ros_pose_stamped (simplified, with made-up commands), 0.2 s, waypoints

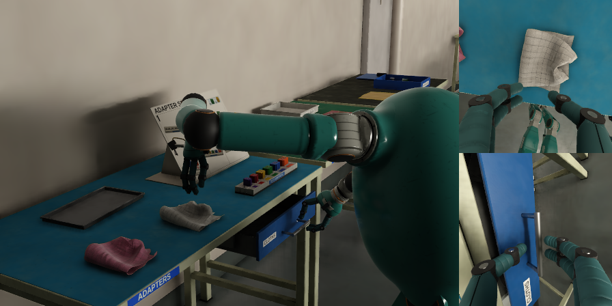R 481 -55 700, 64 29 -71, -65 -27 -71, 27, tips 0 -23 146, 12 22 147, -12 22 146. L 486 378 921, 0 0 -100, 51 -86 0, 40, tips 0 29 145, 12 -28 147, -12 -28 147. Base. Camera -881 1237 1481, 78 -56 -28, -59 -81 -2
right_pose: {position: {x: 0.4815, y: -0.0552, z: 0.7000}, orientation: {x: -0.771, y: 0.510, z: -0.205, w: 0.322}}
right_gripper: {position: 0.0275}
right_thumb: {thumb_x: 0.0000, thumb_y: -0.0228, thumb_z: 0.1459}
right_index: {index_x: 0.0115, index_y: 0.0216, index_z: 0.1467}
right_middle: {middle_x: -0.0115, middle_y: 0.0221, middle_z: 0.1463}
left_pose: {position: {x: 0.4860, y: 0.3784, z: 0.9211}, orientation: {x: -0.965, y: -0.262, z: 0.001, w: 0.000}}
left_gripper: {position: 0.0399}
left_thumb: {thumb_x: 0.0000, thumb_y: 0.0289, thumb_z: 0.1454}
left_index: {index_x: 0.0115, index_y: -0.0278, index_z: 0.1468}
left_middle: {middle_x: -0.0115, middle_y: -0.0284, middle_z: 0.1470}
base: {forward: 0.0000, left: 0.0000, turn_left: 0.000}

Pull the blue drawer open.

right_pose: {position: {x: 0.4902, y: -0.0514, z: 0.6913}, orientation: {x: -0.770, y: 0.510, z: -0.205, w: 0.322}}
right_gripper: {position: 0.0280}
right_index: {index_x: 0.0115, index_y: 0.0221, index_z: 0.1464}
right_middle: {middle_x: -0.0115, middle_y: 0.0224, middle_z: 0.1463}
left_pose: {position: {x: 0.4930, y: 0.4061, z: 0.9188}, orientation: {x: -0.962, y: -0.272, z: 0.001, w: 0.000}}
left_gripper: {position: 0.0401}
left_thumb: {thumb_x: 0.0000, thumb_y: 0.0287, thumb_z: 0.1454}
left_index: {index_x: 0.0115, index_y: -0.0276, index_z: 0.1468}
base: {forward: 0.0002, left: 0.0002, turn_left: 0.000}
